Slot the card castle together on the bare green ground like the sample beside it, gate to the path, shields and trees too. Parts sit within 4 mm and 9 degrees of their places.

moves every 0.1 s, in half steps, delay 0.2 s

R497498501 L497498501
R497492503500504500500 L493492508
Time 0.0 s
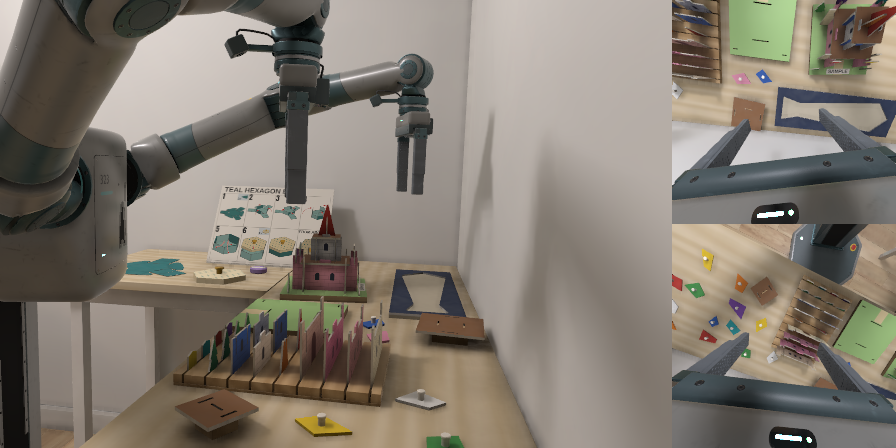C506 R486512435500600500489500599128e454460358 L543513547500600500489500599128e466460581

R498482506500510500500 L486484517
R500478513500522500500 L473480537
R501482521500536500460 L459482562
R503490528500552500460 L446488588
R506494533500562500460e507470530 L434494605e442494599
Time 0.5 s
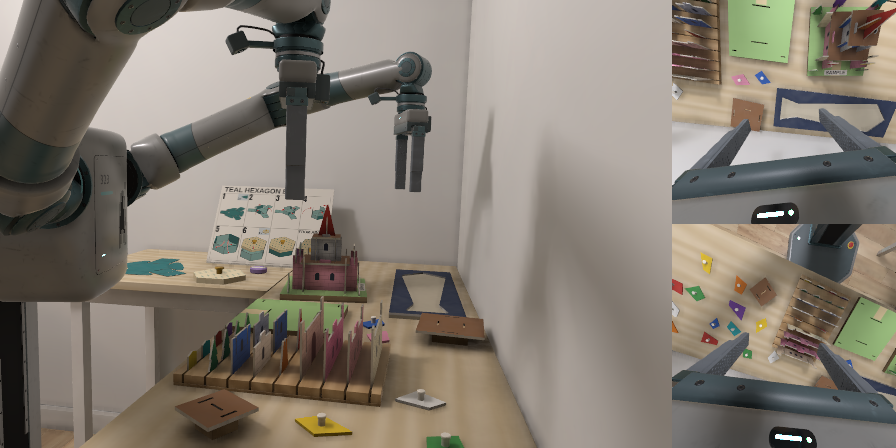C506 R486509436500600500497500600125e454458360 L540511550500600500489500599128e463459586

R507496536500568500460e506466533 L427498613e435498603
R507496536500572500460e505466535 L424498616e429502601
R507498536501572498460e507468536 L424498616e428510596
R508500534501572498466e505470535 L424500616e428514590
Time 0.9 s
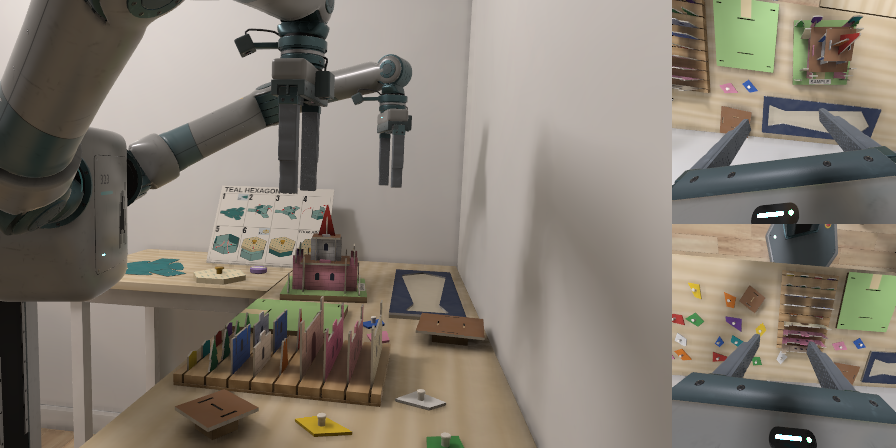C506 R487509441499600500532500595067e455453365 L530510568500600500489500599128e451458605

R508506534501572498500e507472536 L425500614e428516586
R508518534500572500500e510476535 L425500614e426520579
R508540534500572500500e514484534 L427498613e425520574
R508568534500572500500e520494534 L427498613e427524569
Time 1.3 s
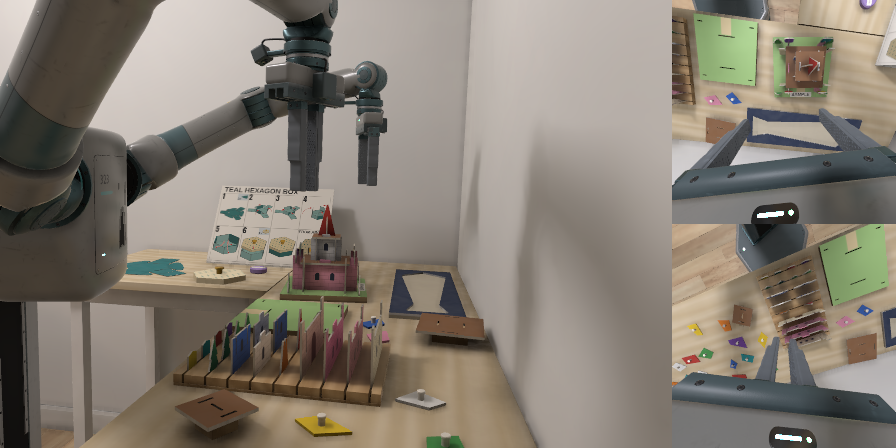C506 R489509447500600500569500572018e455447370 L517510588500600500489500599128e438460621

R508596534500572500500e529504533 L435506603e434526560
R508618532501572498500e537512535 L442520586e443530551
R508630532501572498500e544518540 L459530560
R508636532501570498500e548522545 L475532536
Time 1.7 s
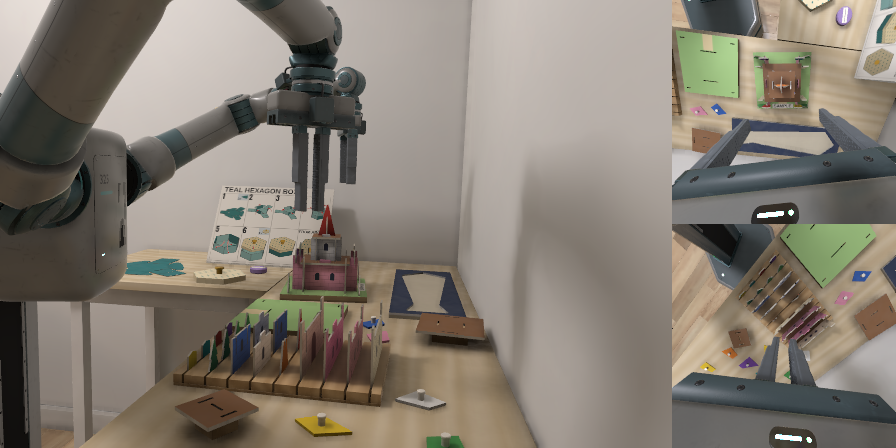C506 R491522454500600500593501537018e460447376 L506511607500600500489500599128e425465632

R507630530502564501500e550524548 L487524515500500500500
R505618525502554501500 L492514504
R501594515503540499500
R499566508501524498500
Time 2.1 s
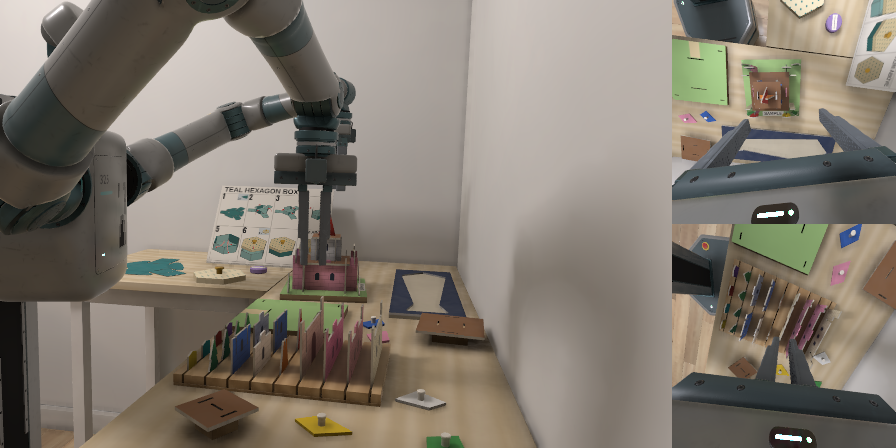C506 R493545459500600499600500497018e468450384 L502516613500600500489500599128e421468636

R499538502
hold
R498504499
hold
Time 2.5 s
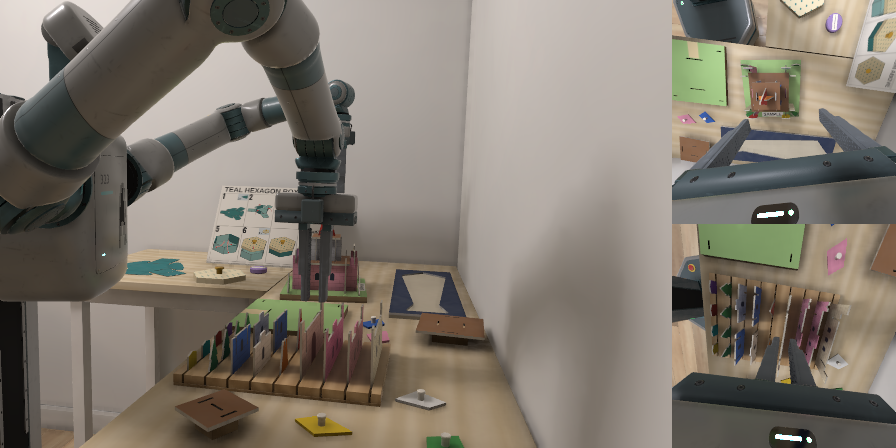C506 R493555461500600499599500483018e471453387 L501516613500600500489500599128e421468636

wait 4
R499498497 L497496497
R499498496 L497494495
hold
hold
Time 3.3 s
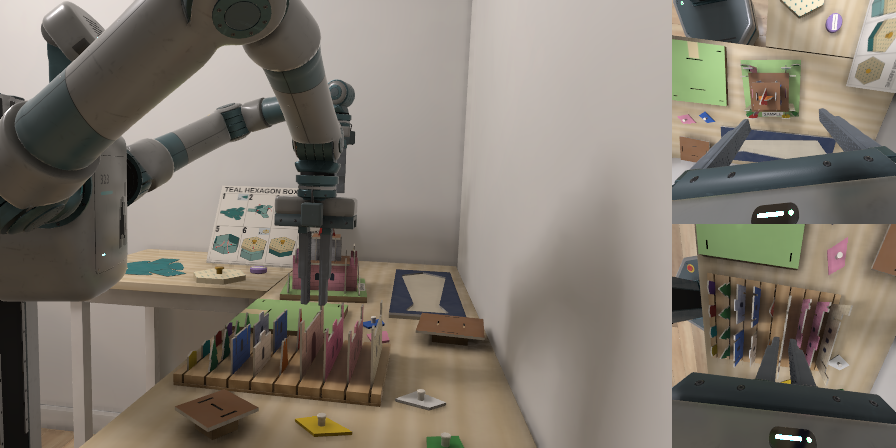C506 R493556461500600500599500483018e471453387 L501516613500600500489500599128e421468636

hold
hold
R496504499
R496512501
R497528501e518526502
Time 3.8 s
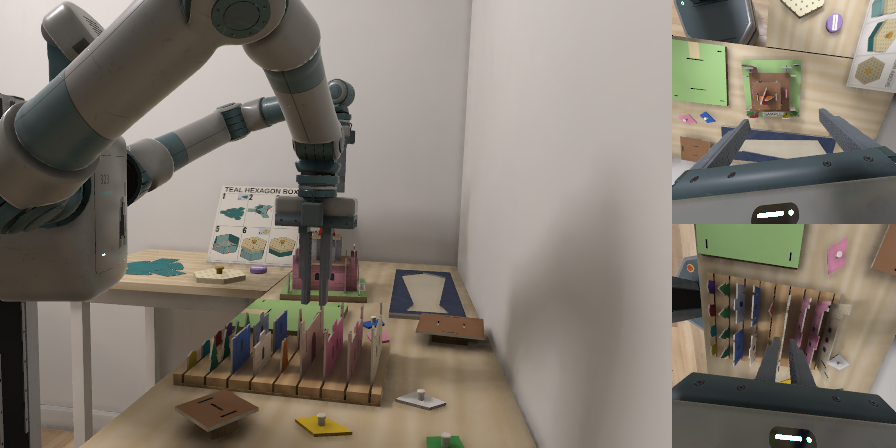C506 R493556461500600500599500483018e471453387 L501516613500600500489500599128e421468636

R499540502e527544496
R498550499
R498552499
R498542499
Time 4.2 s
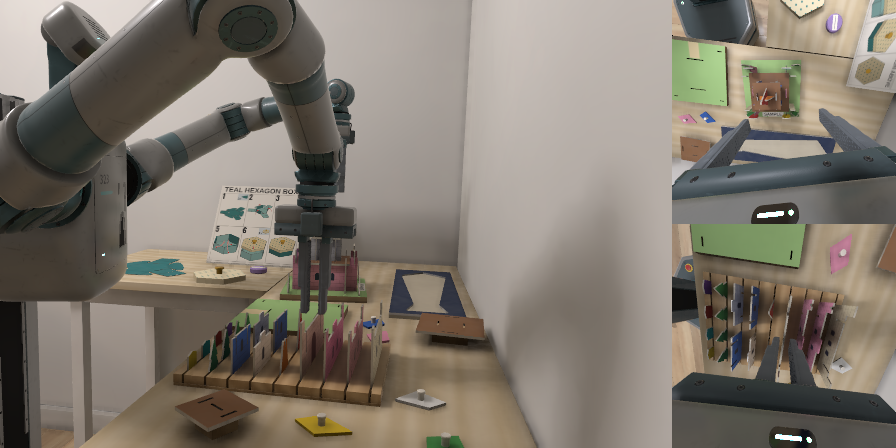C506 R493562461500600500599500483018e475459387 L501516613500600500489500599128e421468636

R496528499
R498514499
hold
hold
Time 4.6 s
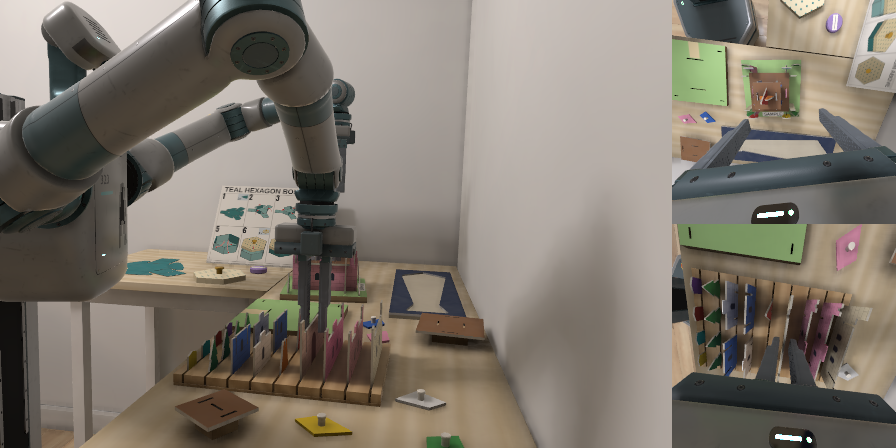C506 R493568461500600499599500483018e477462387 L501516613500600500489500599128e421468636

hold
R499498497502502501482
hold
hold
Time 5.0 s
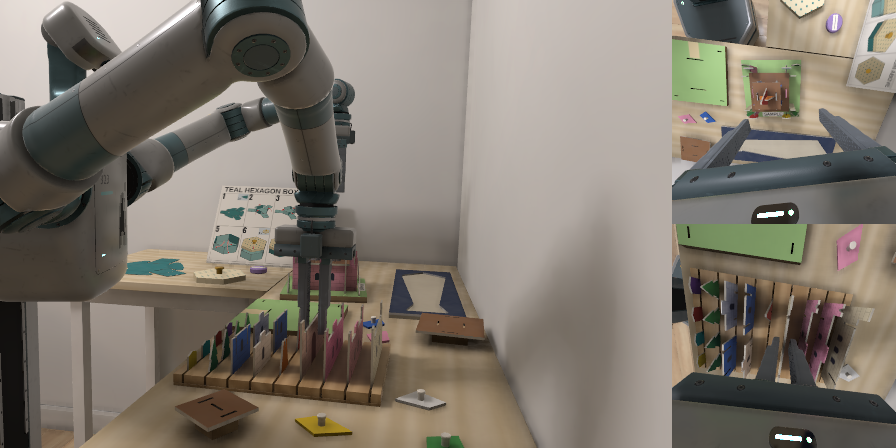C506 R493569462500600500599500483003e477462387 L501516613500600500489500599128e421468636

R496500499500500500500
hold
hold
R497488497500500500500
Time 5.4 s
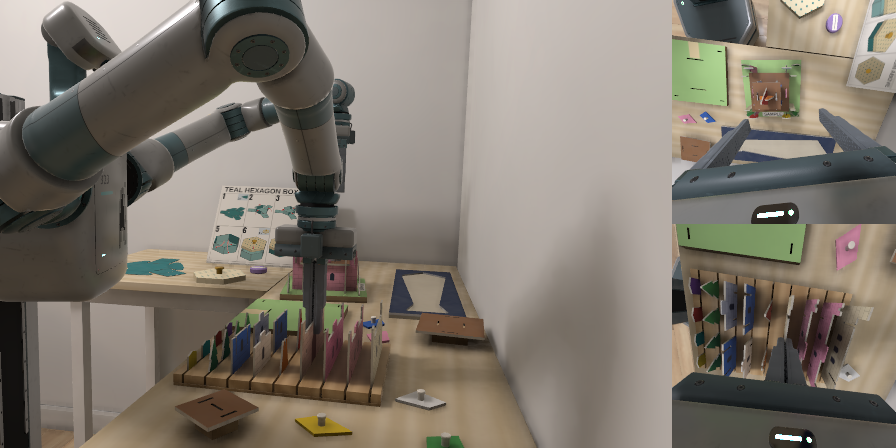C506 R493569461500600500599500483002e477462387 L501516613500600500489500599128e421468636

R497474497
R496446499
R497422503
R491396514e472452501
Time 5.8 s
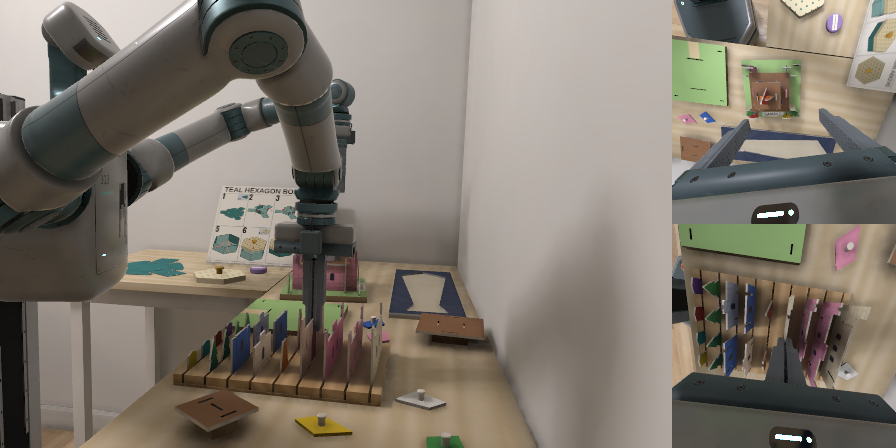C506 R493565461500600500599500483002e476461386 L502516613500600500489500599128e421468636

R486384529e472442516
R476388555e478438541
R466404577e489442566
R457432599e500450589
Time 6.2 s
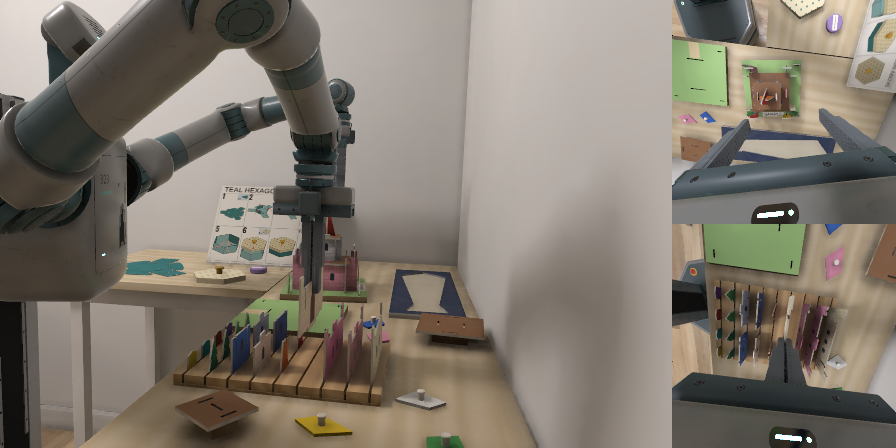C506 R491547466500600500599500483002e471451388 L501516613500600500489500599128e421468636

R452456613e508460604
R449478618e513470614
R450490620502498501500e514478618
R449498618e511484619
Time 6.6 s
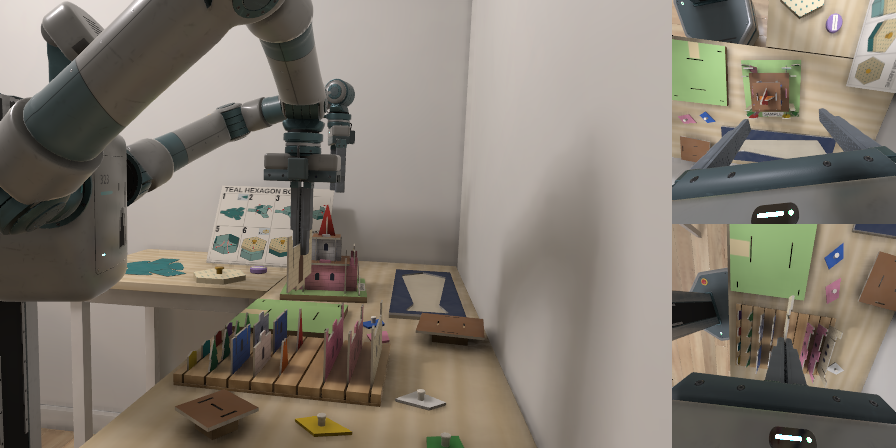C506 R484538484500600499599500483002e471443405 L501516613500600500489500599128e421468636

R449504618e508492623
R449520618e507500626
R450538620
R449568618
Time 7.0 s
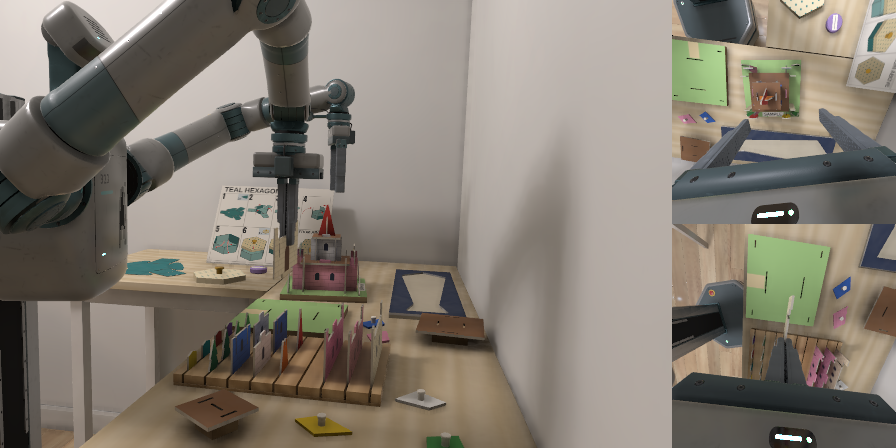C506 R476538505500600499599500484002e472440426 L501516613500600500489500599128e421468636

R452590613503498499500
R458600596
R467596575
R478574548
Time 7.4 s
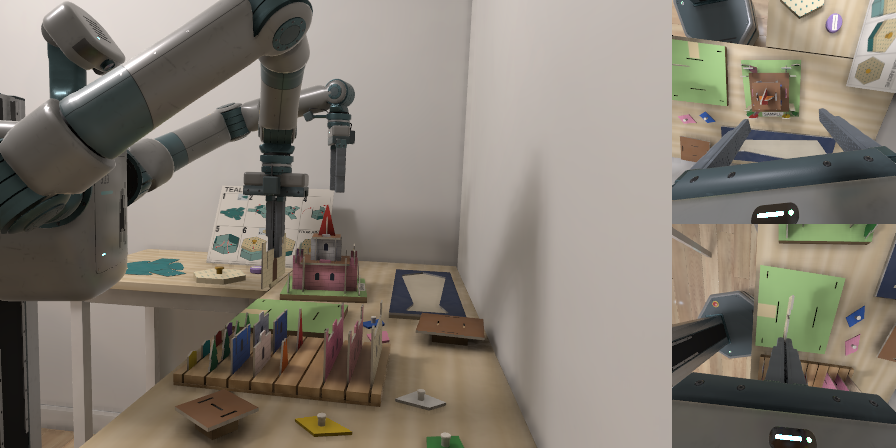C506 R468552525500600499599500484002e474446449 L501516613500600500489500599128e421468636

R487550525
R493526508
hold
R499502497500500500500
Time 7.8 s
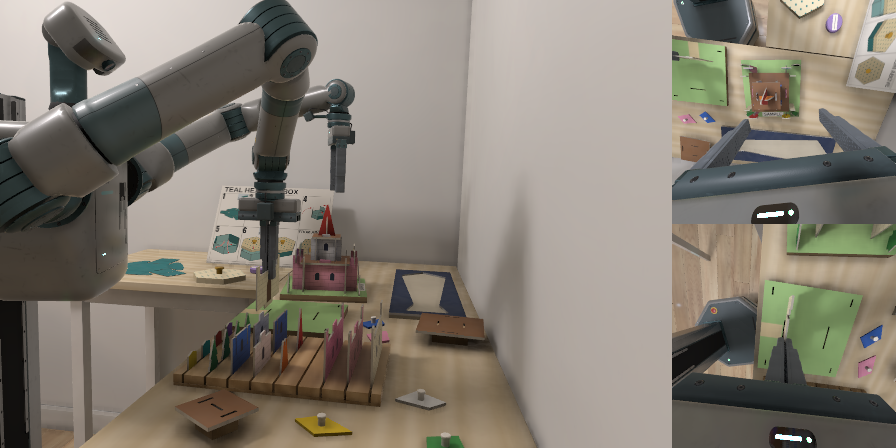C506 R465563532500600500599500484002e475451459 L501516613500600500489500599128e421468636

R499498497
hold
hold
R498500499
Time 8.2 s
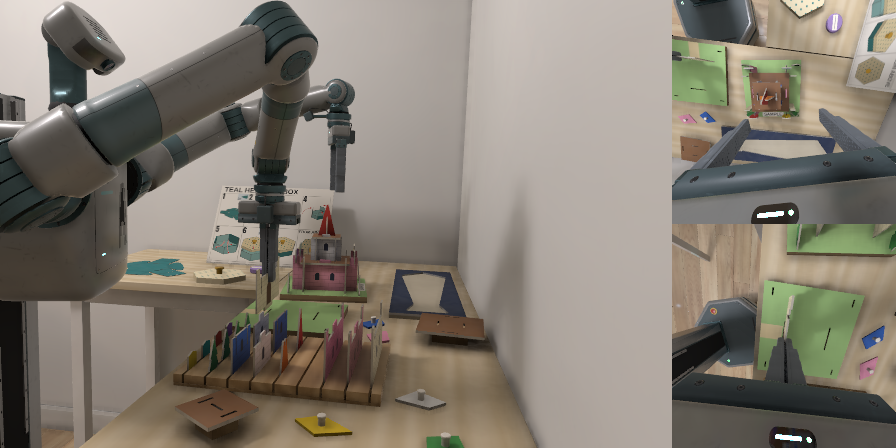C506 R465563532500600500599500484002e475452459 L501516613500600500489500599128e421468636

R496502501
R496504501500498500500
R497508501
R498510499e501506509
R499512497
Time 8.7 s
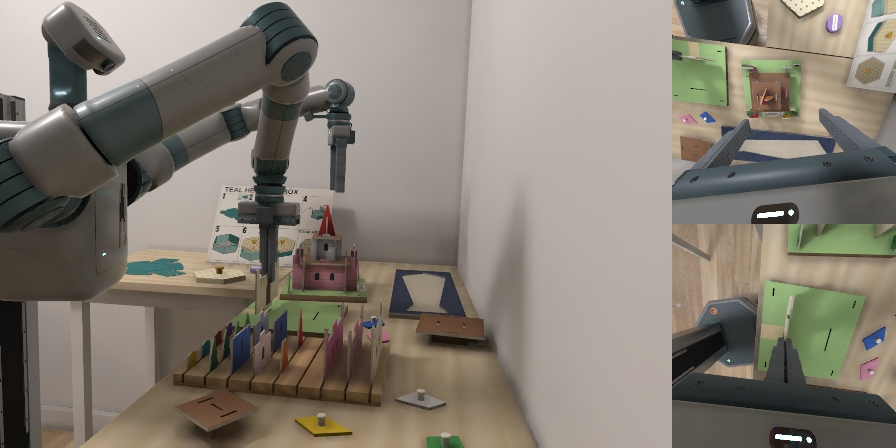C506 R465564532500600500599500485002e475452460 L501516613500600500489500599128e421468636

R499512497
R499512497
R499514497
R497514497
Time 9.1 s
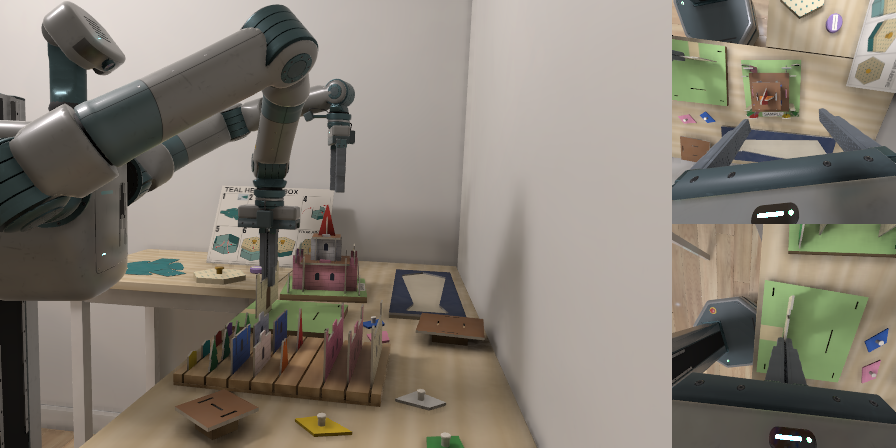C506 R465566532500600500599500485002e475453461 L501516613500600500489500599128e421468636

R497512497
hold
R498502499
hold
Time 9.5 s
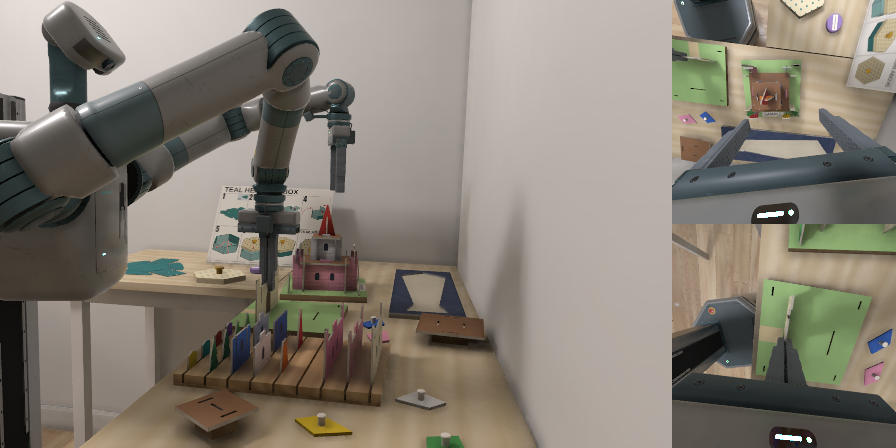C506 R465568532500600500599500485002e476454462 L501516613500600500489500599128e421468636

hold
R499498497
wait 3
R499498497500500500510
R499498497500500500507
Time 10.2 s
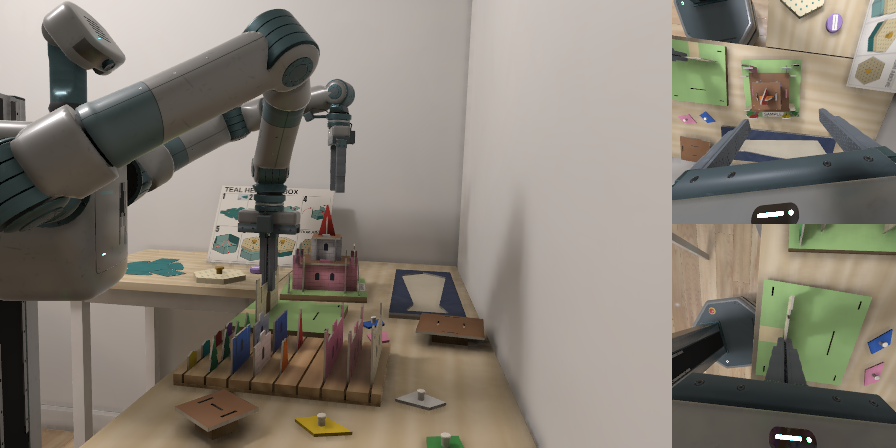C506 R465568532500600500599500485002e476454462 L501516613500600500489500599128e421468636

hold
hold
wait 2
R498488499
R498476499
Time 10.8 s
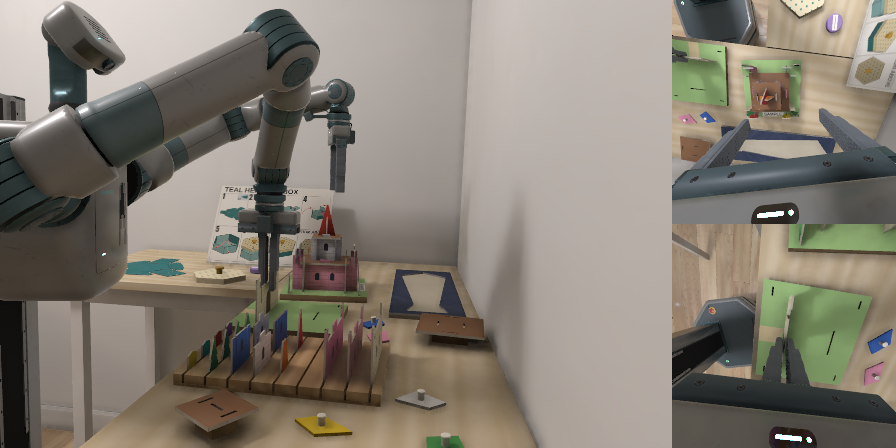C506 R465568532500600500599500485007e476454462 L501516613500600500489500599128e421468636

R498450499
R499430496
R504428489
R511444478
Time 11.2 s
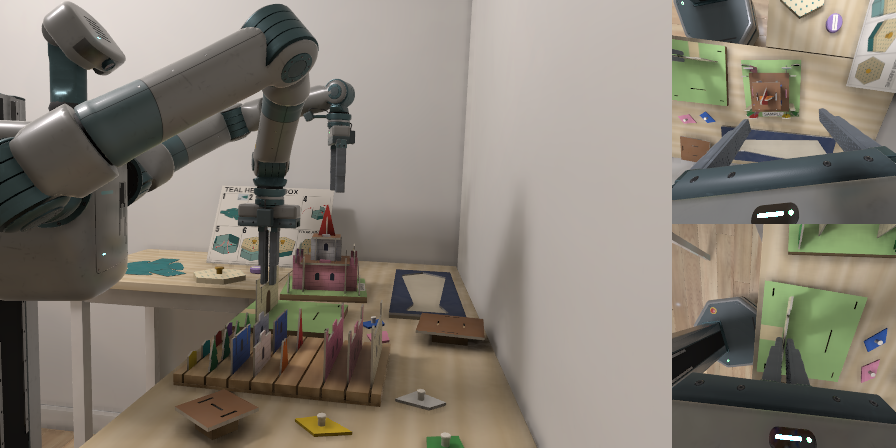C506 R465562532500600500599500485007e475451459 L501516613500600500489500599128e421468636

R530466455
R547484433500502500511
R563494409e523502411
R573498393e523506398
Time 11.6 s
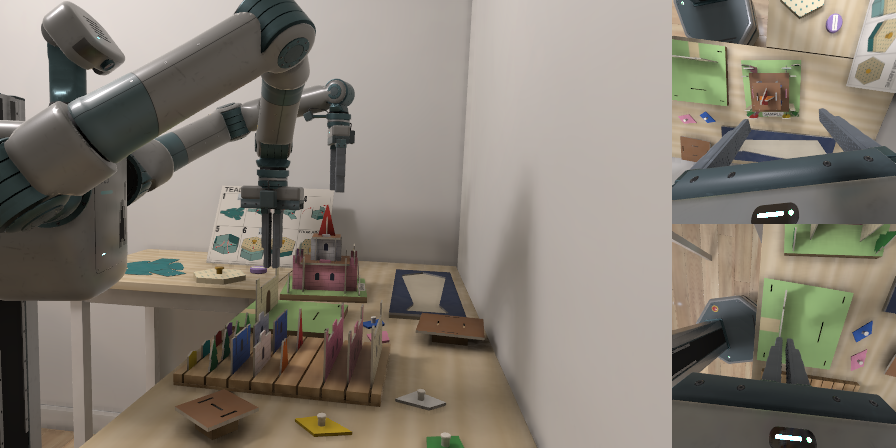C506 R469554526500600500599500485018e475448450 L501516613500600500489500599128e421468636

R579500387e522510389
R580500385
R582500386
R582498384
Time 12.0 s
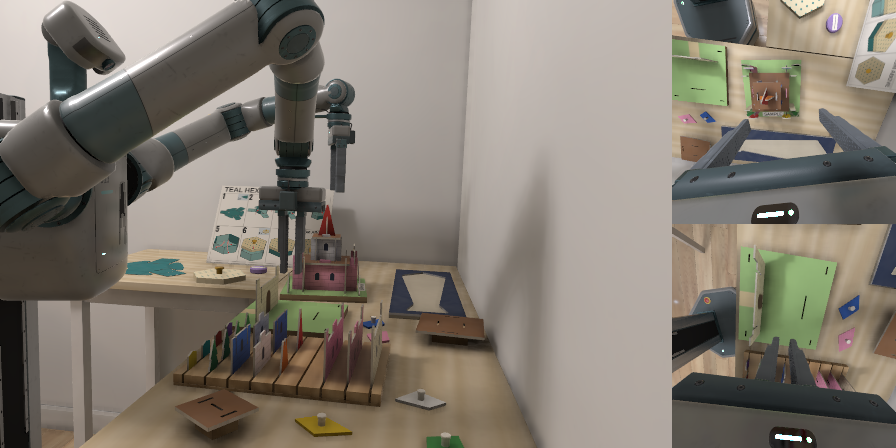C506 R482554508500600501599500484018e479449431 L501516613500600500489500599128e421468636

R582498384
R582498384e500524399
R580498383498502499500e495524406
R580498385e491524411
